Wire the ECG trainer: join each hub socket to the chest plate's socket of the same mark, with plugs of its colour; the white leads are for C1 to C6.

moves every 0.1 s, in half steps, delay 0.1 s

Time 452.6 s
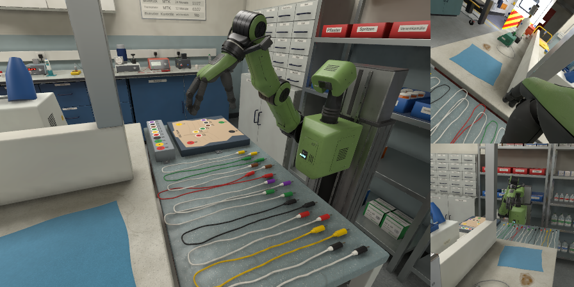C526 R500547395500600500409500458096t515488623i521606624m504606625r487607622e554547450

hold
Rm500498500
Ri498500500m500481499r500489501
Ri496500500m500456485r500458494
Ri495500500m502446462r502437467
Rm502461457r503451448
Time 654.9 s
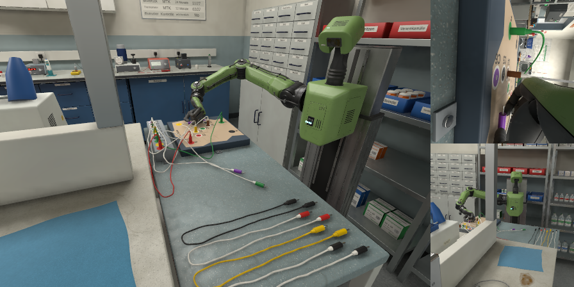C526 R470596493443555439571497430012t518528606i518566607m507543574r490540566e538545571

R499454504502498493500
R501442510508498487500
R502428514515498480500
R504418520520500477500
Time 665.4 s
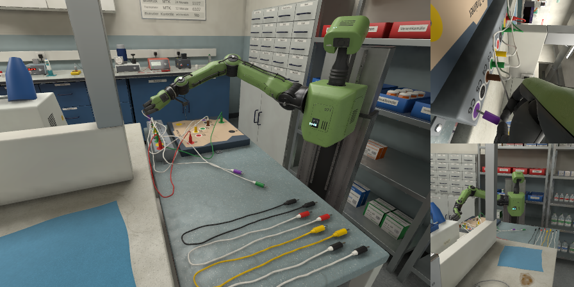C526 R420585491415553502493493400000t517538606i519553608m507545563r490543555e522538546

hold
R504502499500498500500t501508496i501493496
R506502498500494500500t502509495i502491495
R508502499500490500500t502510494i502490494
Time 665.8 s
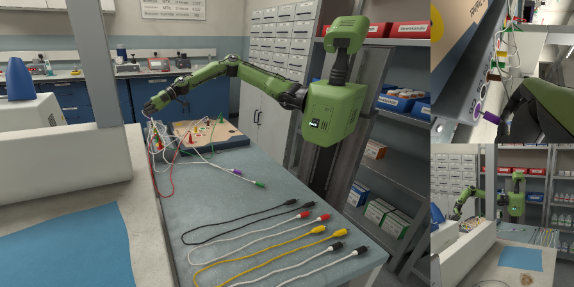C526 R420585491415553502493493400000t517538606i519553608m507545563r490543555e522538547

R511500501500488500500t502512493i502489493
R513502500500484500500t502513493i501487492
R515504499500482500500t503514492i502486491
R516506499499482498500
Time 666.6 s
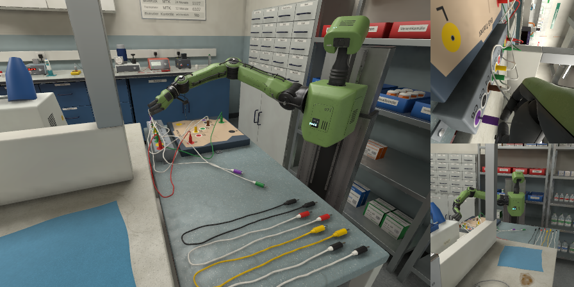C526 R424584491416553486512493401000t516538607i519554608m507545563r490543555e524542551

hold
hold
hold
R502504499
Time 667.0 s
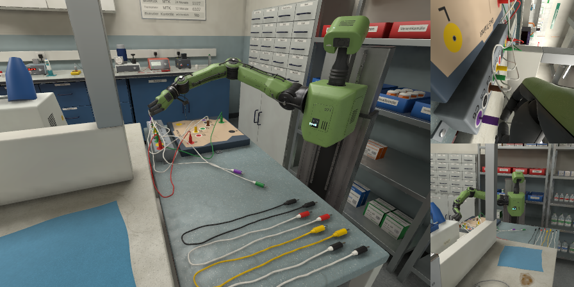C526 R424585491416553486512493401000t516538607i519553608m507545563r490543555e524542551

R502510499500502500500
R500514500500504500500
R500518500502504499500
R500522500502504499500
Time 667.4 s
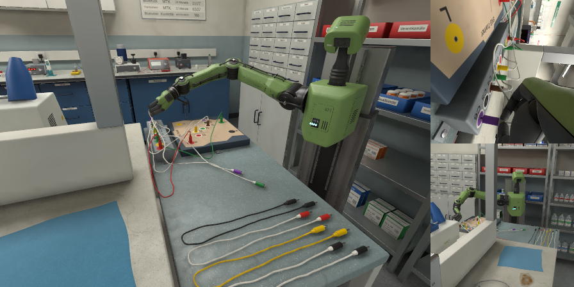C526 R424585491416552488510493401000t516538607i519554608m507545563r490543555e524542551

R500524500500504500500
R498518501
hold
hold
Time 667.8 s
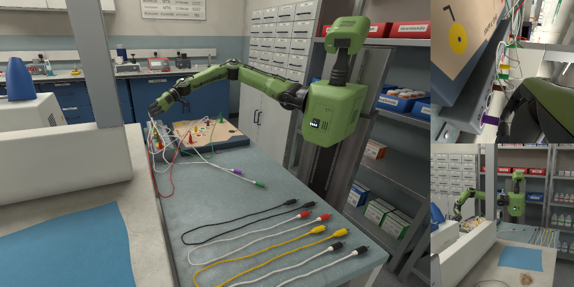C526 R424587491415551490507493401000t516538606i519554608m507545563r490543555e524543551

hold
R500508500501496497500
R502502499501494497500t503510494i502491494m500500502r500499502
R502500499501494497500t502501498i500501498m500499503r500497506
R504498501499496498500t501495500i499508500m500499509r500499507
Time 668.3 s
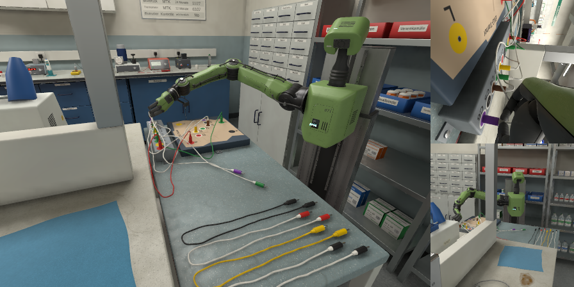C526 R424587491416552488510493401000t516538606i519554608m507545563r490543556e524543551

R513490502494486496500t501494500i499508500m500499505r500498508
R525478500489476491500t501494501i499507500r500499505
R533468498486476482500t501497500i500502500m499500502
R537462492487480473500t500499500
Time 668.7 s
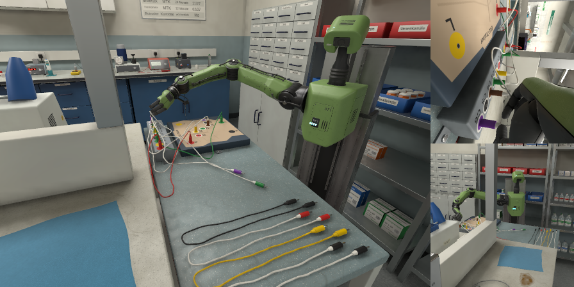C526 R427585490419555478519489402005t517532606i518562608m507544570r490540565e524544553

R541458483489486468500t500501500m500500502
R544458475490492463500m500500502
R546460468492494463500m500500502
R550464465494496462500m500500502
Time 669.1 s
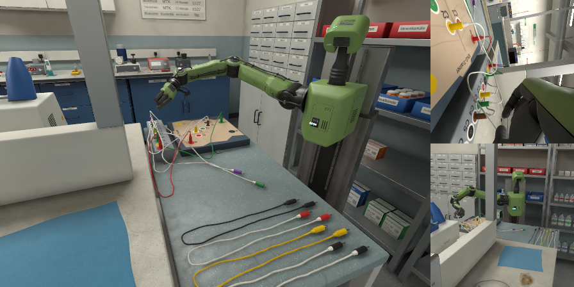C526 R435578488434567466526477406006t518532606i518562608m506544572r490540566e525539551

R551468458496500461500
R553472455498502461500
R554476453500504462500
R553478451502506461500
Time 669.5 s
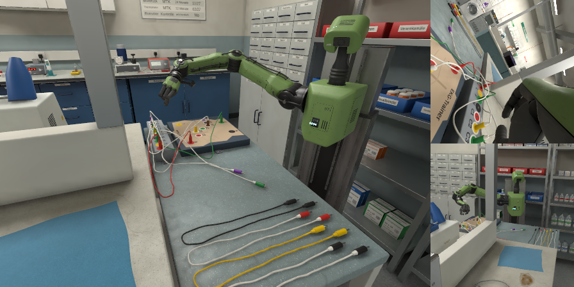C526 R447571478458582462517466407005t518532606i518562608m506543574r490540566e526531548

R555480450505508463500
R555484450507510464500
R553486449510512465500
R553488449510516465500
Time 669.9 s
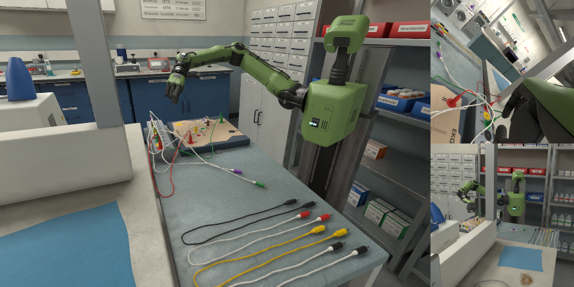C526 R460567468479592467503467406005t518532606i518562608m506543574r490540566e528523542

R553488451510518467500
R549490457512516471500
R531494473509512482500
Re506494492
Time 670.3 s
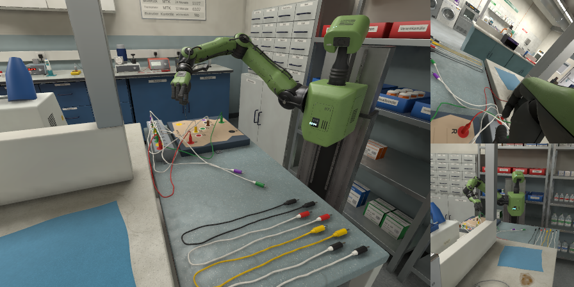C526 R471565458498597476485476404005t518532606i518562608m506543574r490540566e531513535

R502500499499500498500e499498503
hold
hold
hold
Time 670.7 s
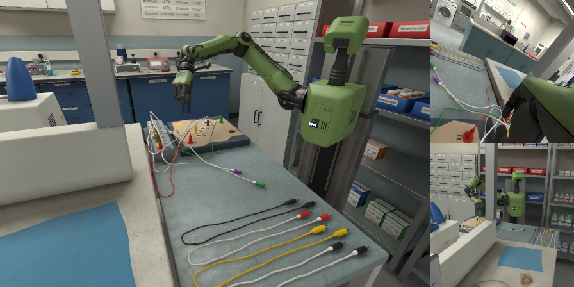C526 R473564457501597477482478404005t518532606i518562608m506543574r490540566e531512533

R498500501
B500500505
B500500518
R501500497 B500500536
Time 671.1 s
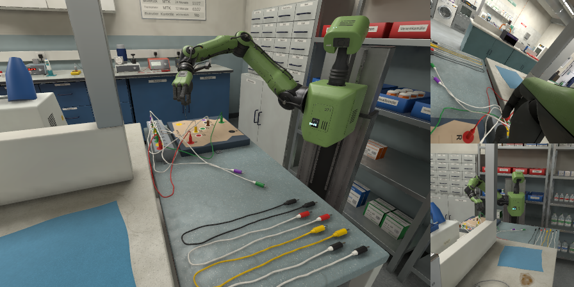C526 R473564456501597477482478404005t518532606i518562608m506543574r490540566e531512533

B500500553
B500500563
R501500497 B500500564
B500500559
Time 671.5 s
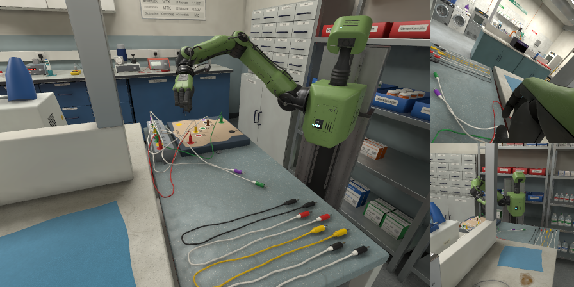C526 R478565435504597478496478403005t518532606i518562608m506543574r490540566e525512519

B500500547
B500500530
hold
R499498503
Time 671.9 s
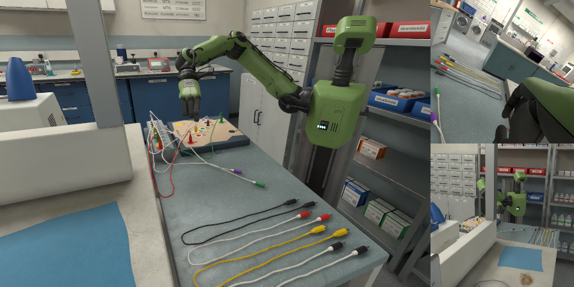C526 R487565413507597479509478403005t518532606i518562608m506543574r490540566e521512504

hold
hold
R500500500
R500500500
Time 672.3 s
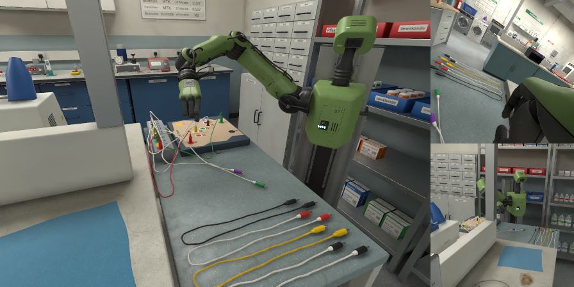C526 R486564414507597479509478403005t518532606i518562608m506543574r490540566e521512504

hold
hold
R519518494503506489500
R539536489505512477500
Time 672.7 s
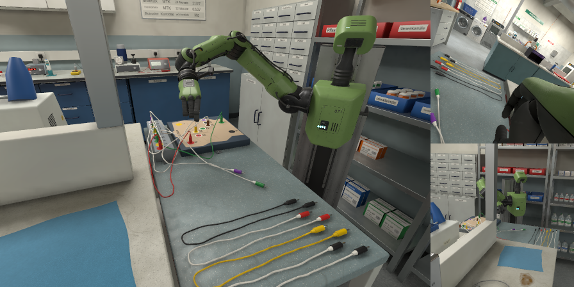C526 R486564414507597478509478403005t518532606i518562608m506543574r490540566e521512504

R550546486508516472500
R550548486508516472500
R551550488508518474500e492506494
R549554488508520474500
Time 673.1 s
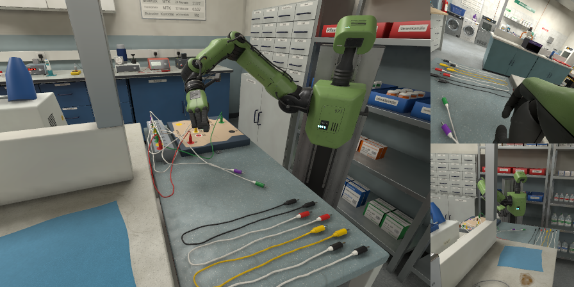C526 R496573411522596482496482402005t518532606i518562608m506543574r490540566e520513503

R547558489511522475500
R542552488510522478500
R541558491510524480500
R535560493508524480500e491510486
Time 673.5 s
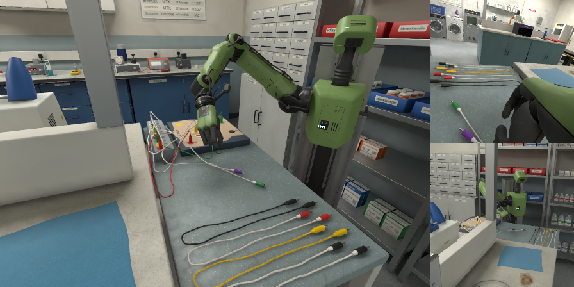C526 R506585409537592484478491403005t518532606i518562608m506543574r490540566e519514501

R525558494506520487500
R515550495506514494500
R506526498504508499500
hold
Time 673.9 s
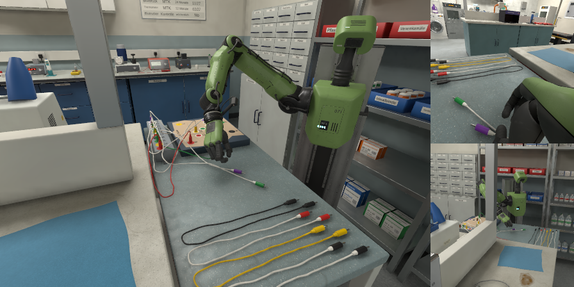C526 R512596408543589483464499407005t518532606i518562608m506543574r490540566e517516498

R500500500
hold
R502502499
R512510498502498506500
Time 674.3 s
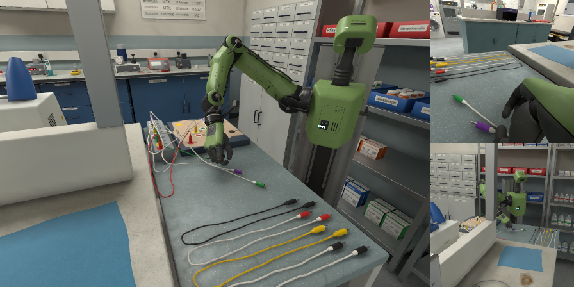C526 R512598408543589483463500407005t518532606i518562608m506543574r490540566e517517498

R520520496504496511500
R520526496505496515500
R516528497502498514500
R508524499503500510500
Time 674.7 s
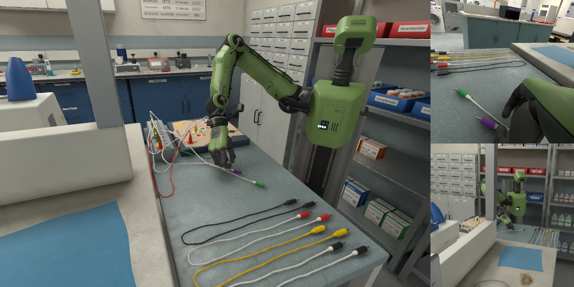C526 R515601407537592485464500407005t518532606i518562608m506543574r490540566e518515494

R504518501
R503510503499500498500
R504506507496500495500
R503504510496498493500
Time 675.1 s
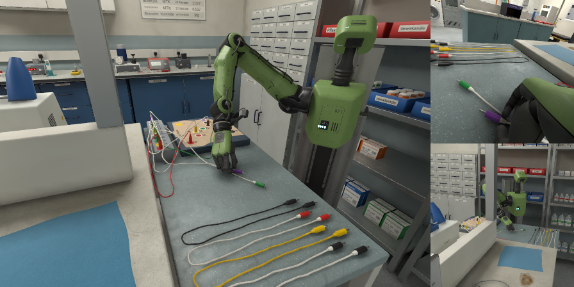C526 R516605407534593486464499407005t518532606i518562608m506543574r490540566e518515492

R503504510498498492500
R502504506
R503506501
hold
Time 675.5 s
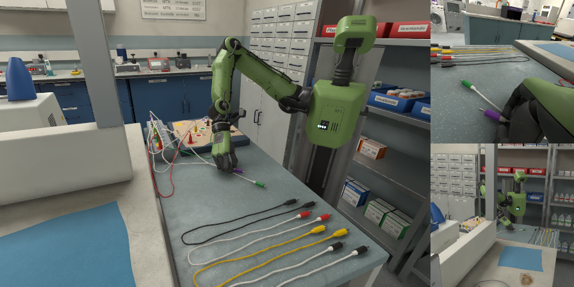C526 R517606409538591485465499406005t518532606i518562608m506543574r490540566e516518496

hold
hold
Rt500504500i500495501
hold
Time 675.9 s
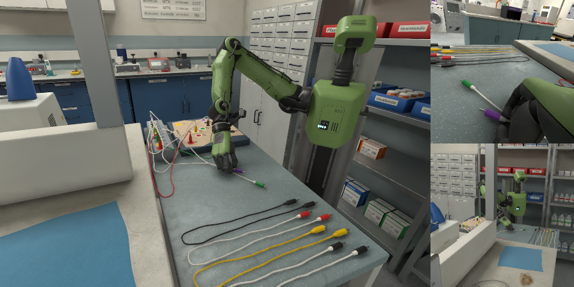C526 R517606409538591484465499406005t518532606i518562607m506543574r490540566e516518496

Rt500504500i500501500
R503506501
hold
Rt500496500i500501501
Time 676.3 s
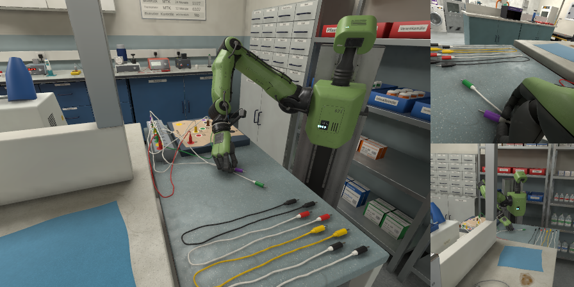C526 R517606409538591485465499406000t518537607i519561607m506543574r490540566e516518496

Rt500500498i500497500m500500499r500500499
Rt501506496i501492498m500500497r500500497
Rt501512494i502488495
Rt501511494i502489495m500500497r500500497
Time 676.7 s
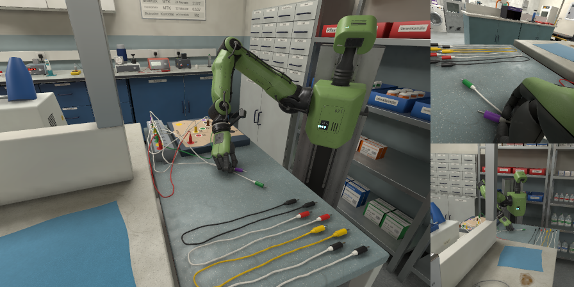C526 R517606409538591485465499406000t518537605i519558606m506543573r490540564e516518496

Rt500500501i500499500m500500502r500500502
Rt500505498i500494498m500500499r500501500
Rt501510494i501489494m500500497r500501498
Rt501511494m500500497
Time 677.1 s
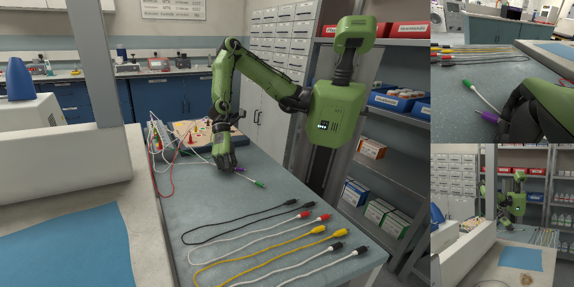C526 R517606409538591485465499406000t518539605i519557606m506543572r490540564e516518496

Ri502489495m500500497r500500497
Rm500500497r500500497
R500490500499496498500t502512493m500500497
R498472501498492494500i501488493m500500497r500501497
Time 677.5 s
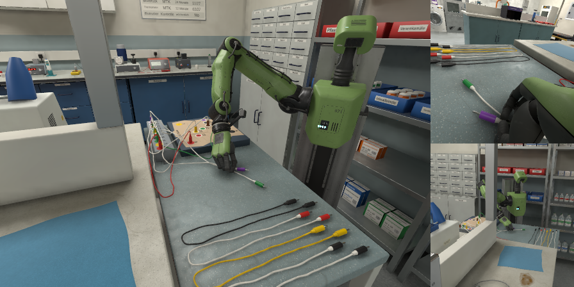C526 R517606409538591485465499406000t518539605i520556607m506544567r490541559e516518496

R495456504495484497500
R492448507493474504500t501510495i501490494m500501498
R490450509492470513500m500501498r500501499
R492462507494474513500
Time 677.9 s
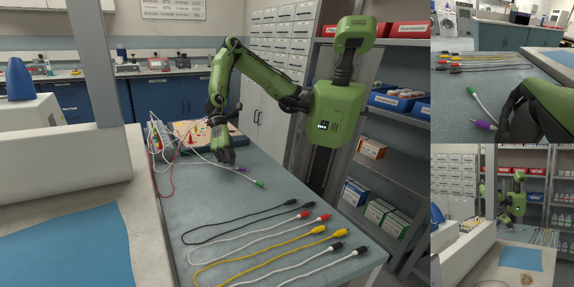C526 R516599410540591486476496403000t518542604i520553606m506544564r490542557e517517499

R495482504t502511494i502489494m500501499
hold
hold
R500500500500500500500t502510494i502490494
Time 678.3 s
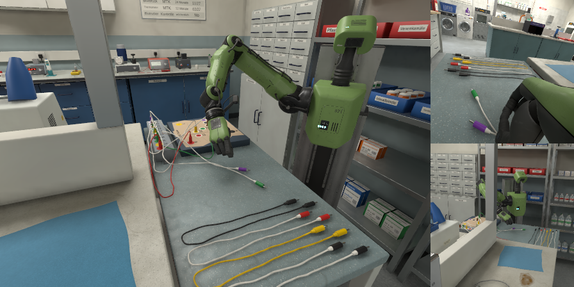C526 R515594411536593488487492401000t517543605i520552607m506545563r490543556e518516501

Rt501501498i501498497m500499504r500499503
Rt500490501i499509500m500500506r500499506
Rt500484502i498515501m500499510r500498509
Rm500499508r500498507
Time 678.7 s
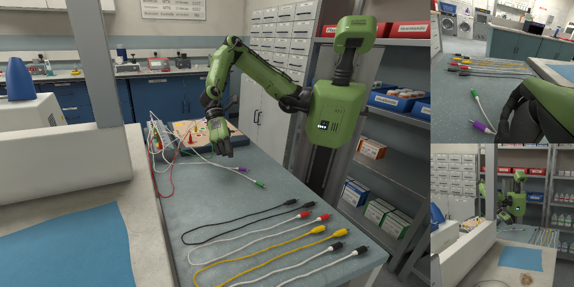C526 R515594411536593488488492401000t518538605i519557606m506545567r490542561e518516501

Rt500493501r500499504
Ri500501500
hold
Rt500501500i500499500
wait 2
R513512494506506500500
R524526490511514501500
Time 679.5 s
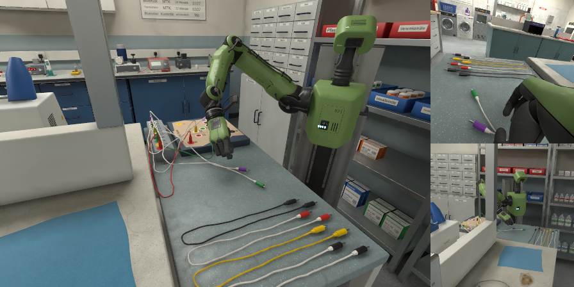C526 R515594411536593488488492401012t517528606i517566608m506543574r490540566e518516501

R529536486513516502500
R528536489511518503500
R525534492508518504500
R519530494506514506500
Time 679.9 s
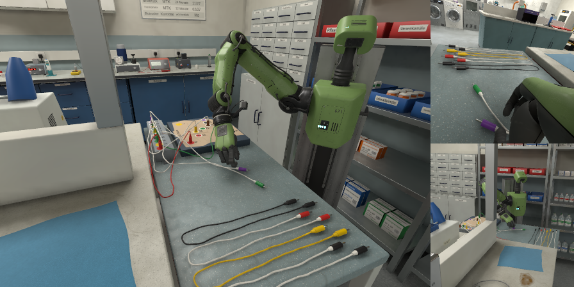C526 R520600409534594492477500403012t517528606i517566608m506543574r490540566e520512493

R513524496506510506500
R510518497504508505500
hold
hold
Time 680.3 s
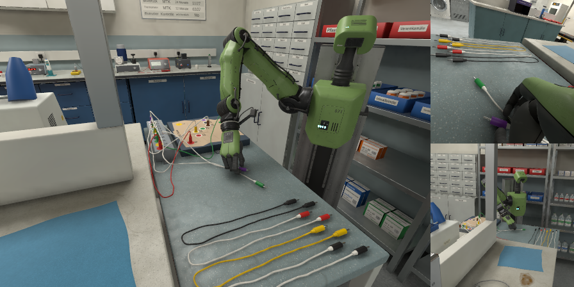C526 R523606408530595493469503405012t517528606i517566608m506543574r490540566e522510487

hold
Rt500501500i500498500
Rt500504500i500495500
Rt500504500
